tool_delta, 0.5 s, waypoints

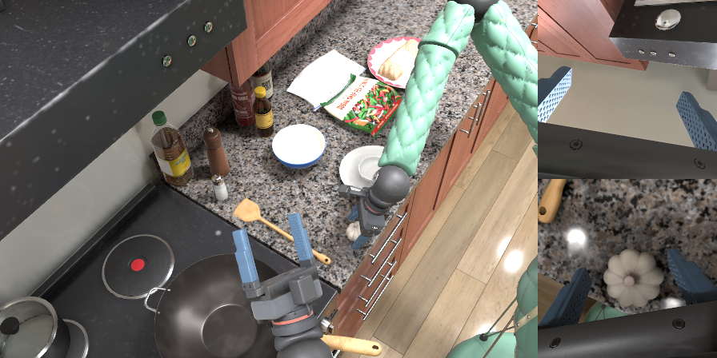R 125 1184 738, -36 93 0, -1 0 100, 80. L -55 663 423, -21 -58 79, -63 -54 -56, 110. Camera 1212, -7 79 61, 100 8 0

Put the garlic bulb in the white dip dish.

R500500500500500500474 L500500500500500500500
